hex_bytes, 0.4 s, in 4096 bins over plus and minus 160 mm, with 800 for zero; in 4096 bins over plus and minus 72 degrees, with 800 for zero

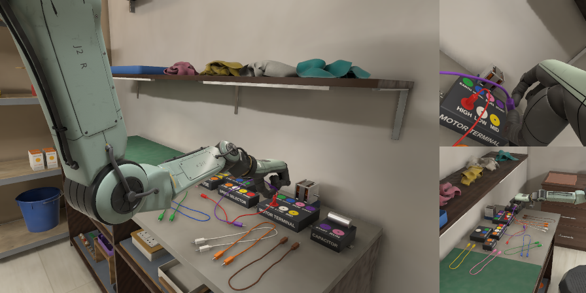R 198 349 791, 45 88 14, 73 -45 51, 0, tips 23 45 127, 27 70 130, 8 54 76, -13 52 67. Base. Camera 468, 1 25 97, 100 -3 0

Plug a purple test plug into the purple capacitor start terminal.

5FE98B86D8948ACB6AFFF800800800800800800800800800800800800800800800
